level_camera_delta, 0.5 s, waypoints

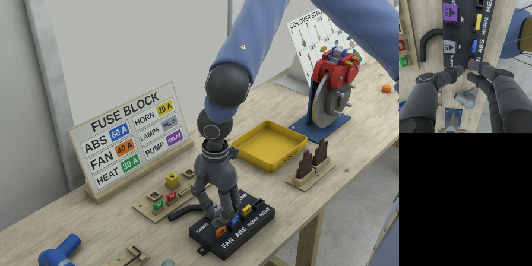R 18 801 839, 0 100 -1, 75 0 -66, 7, tips 0 -15 175, 15 15 177, -15 14 177. Camera 1688, -1 56 83, 100 3 0

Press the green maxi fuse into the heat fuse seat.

R344528619501506500507t500497502i500503501m500504501
